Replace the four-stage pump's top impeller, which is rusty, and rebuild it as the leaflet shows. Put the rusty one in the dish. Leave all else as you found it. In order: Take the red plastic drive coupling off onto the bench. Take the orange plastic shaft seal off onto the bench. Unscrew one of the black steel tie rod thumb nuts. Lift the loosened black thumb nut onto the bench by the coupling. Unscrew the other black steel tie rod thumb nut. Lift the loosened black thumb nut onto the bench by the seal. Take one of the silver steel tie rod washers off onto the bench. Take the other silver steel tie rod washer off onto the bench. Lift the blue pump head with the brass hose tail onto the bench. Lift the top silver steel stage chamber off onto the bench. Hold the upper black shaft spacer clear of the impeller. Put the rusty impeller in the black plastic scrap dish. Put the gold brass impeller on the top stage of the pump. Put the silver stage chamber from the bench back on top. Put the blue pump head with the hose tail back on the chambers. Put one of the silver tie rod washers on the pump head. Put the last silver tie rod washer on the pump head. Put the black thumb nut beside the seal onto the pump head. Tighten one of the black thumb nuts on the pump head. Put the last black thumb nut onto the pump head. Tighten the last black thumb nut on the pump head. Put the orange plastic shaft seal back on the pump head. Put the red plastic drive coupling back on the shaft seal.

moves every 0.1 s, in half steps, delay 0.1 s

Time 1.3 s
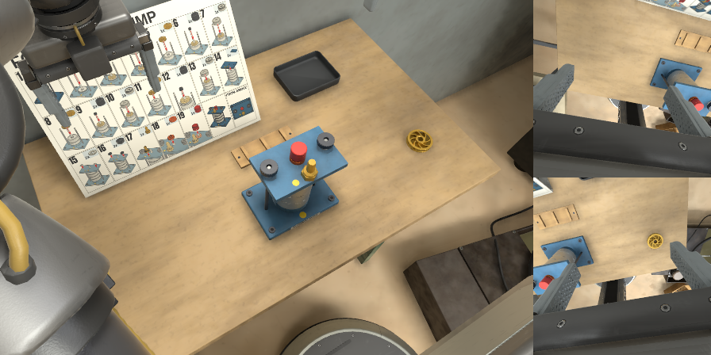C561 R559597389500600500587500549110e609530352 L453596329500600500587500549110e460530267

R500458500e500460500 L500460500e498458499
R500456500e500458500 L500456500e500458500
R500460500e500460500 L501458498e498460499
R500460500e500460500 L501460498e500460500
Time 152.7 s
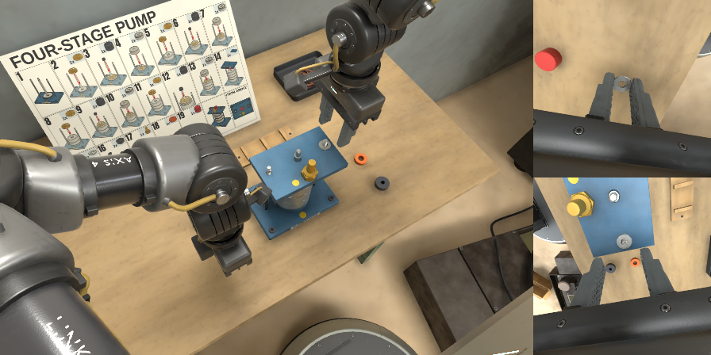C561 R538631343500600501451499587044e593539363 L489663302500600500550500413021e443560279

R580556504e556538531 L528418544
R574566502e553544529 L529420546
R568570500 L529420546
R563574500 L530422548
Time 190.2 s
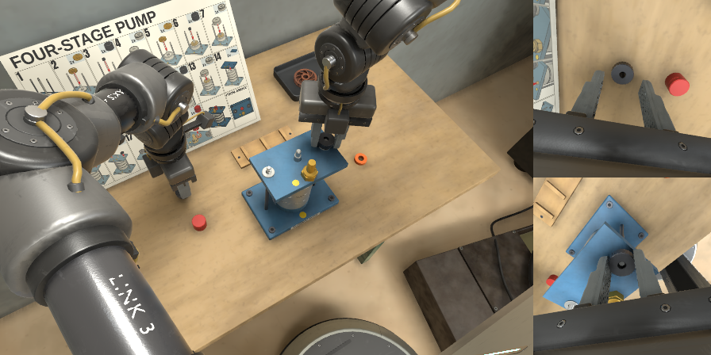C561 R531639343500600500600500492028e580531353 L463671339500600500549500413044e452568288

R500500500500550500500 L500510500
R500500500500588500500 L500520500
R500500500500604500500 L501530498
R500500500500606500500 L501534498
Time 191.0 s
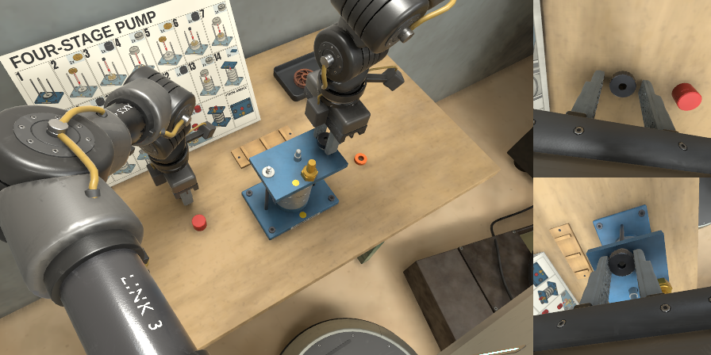C561 R531639343500600500535500406028e582537357 L462680339500600500549500413044e453574289

R501500498500608500500
R501500498500608500500
R501500498500606500500e504516508
R501500498500606500500
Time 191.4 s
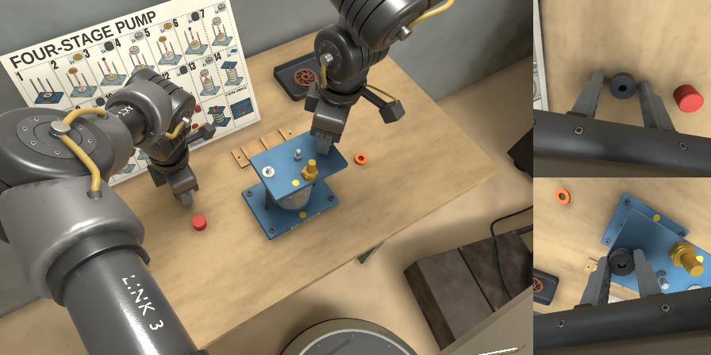C561 R531639343500600500449500414028e584542360 L462680339500600500549500413044e453575289

R502500497500608500500
R502500497500608500500
R501500496500608500500
R501500496500606500500e498498499
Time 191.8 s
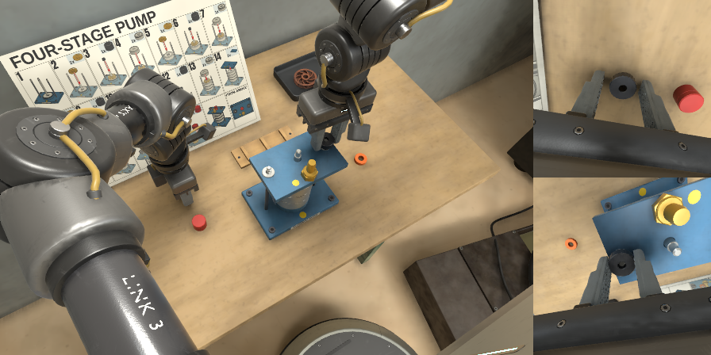C561 R531639343500600500405500468028e585546361 L462680339500600500549500413044e453575289

R499500497500608500500e496488495
R499500497500608500500
R499500497500608500500e500500500
R499500497500606500500e498496499
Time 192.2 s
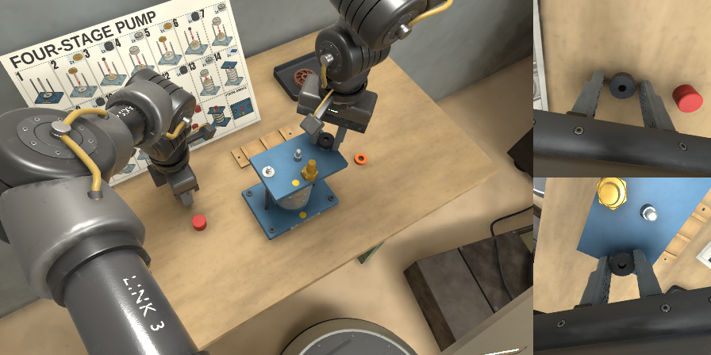C561 R531639343500600500411500545028e584546361 L462680339500600500549500413044e453575289

R499500497500606500500
R499500497500608500500e500500500
R499500497500608500500e499492497
R499500497500600500500
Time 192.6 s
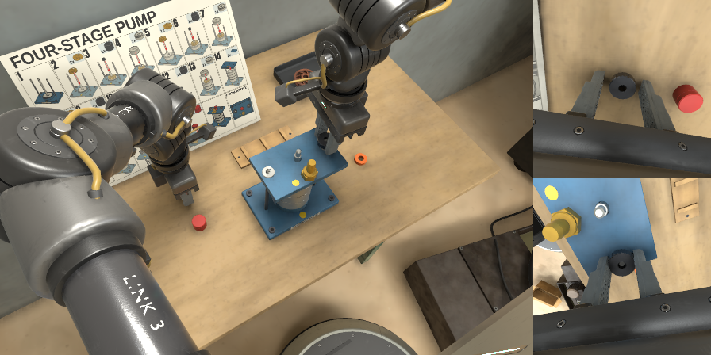C561 R531639343500600500470500595028e584546361 L463680339500600500549500413044e453575289

R499500497500576500500
R498500499500552500500
R498500499500540500500
R498500499502538501500
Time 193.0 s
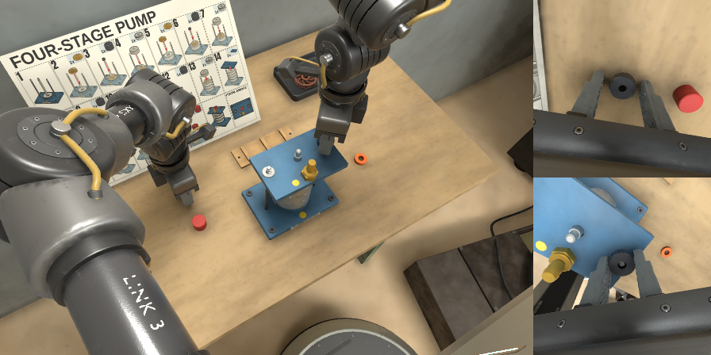C561 R531639343501600500527500596028e584548362 L463680339500600500549500413044e453575289

R498500499502538501500e502498501
R498500499500532500500e499488497
R498500499500520500500
hold
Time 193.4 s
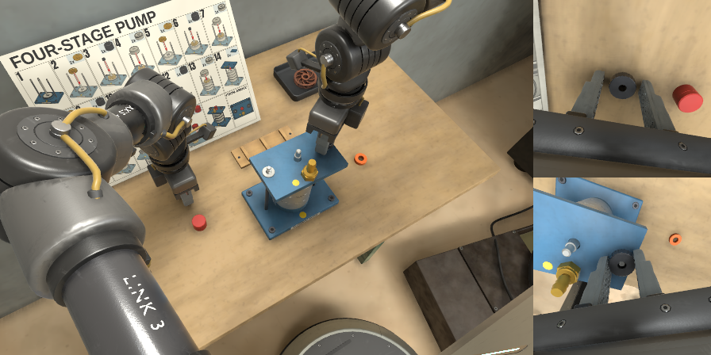C561 R531639343500600500552500586028e584547362 L463680339500600500549500413044e453575289

hold
hold
R498500499500500500516 L500500500500500500475
hold
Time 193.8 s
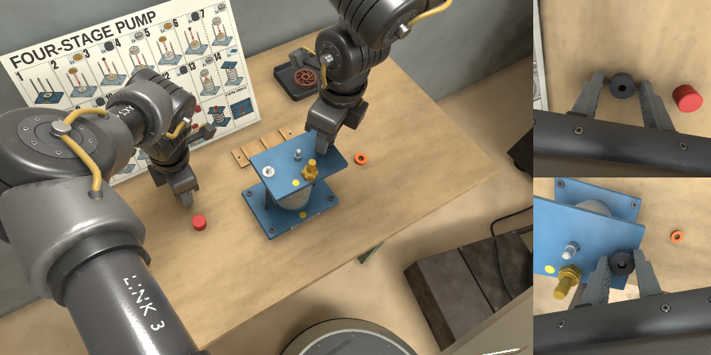C561 R531639343500600500555500584028e584547362 L463680339500600500549500413044e453575289

hold
hold
hold
hold
R501496498 L500496500
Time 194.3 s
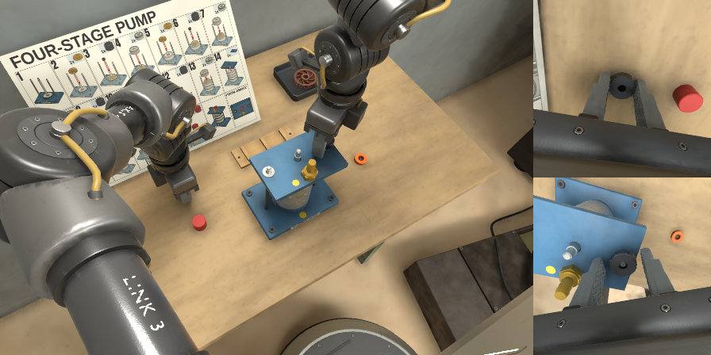C561 R531639343500600500555500584044e584547362 L462680339500600500549500413029e453575289

R501486498 L500486500
R500474500 L501470498
R502456501 L507448497
R509448504500496500500 L515426496500498500500
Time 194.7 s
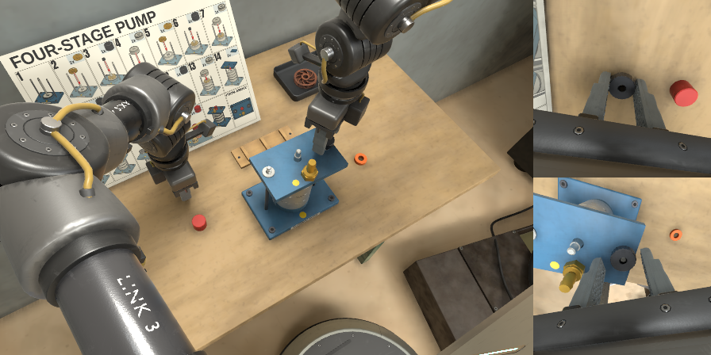C561 R531634343500600500555500584044e585544361 L463674339500600501549500413029e452570288

R535464519500482500500 L529414493e493434493
R561492539500468500500 L542410492
R572526547500456500500 L553412490
R570550546500448500500e561522527 L558418489
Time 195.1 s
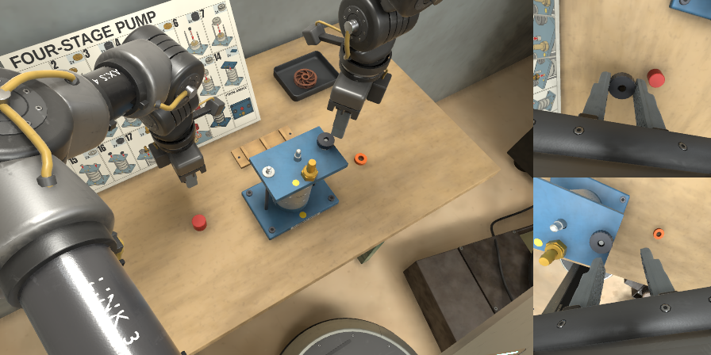C561 R540630348500600500540500592044e593540364 L469658337500600501550501413029e451560287

R565566540500444500500e553532525 L562422487
R554572535500440500500e546538522 L566426485
R547582527500438500500e535548519 L572428484
R539586524500440500500e521552515 L575432483
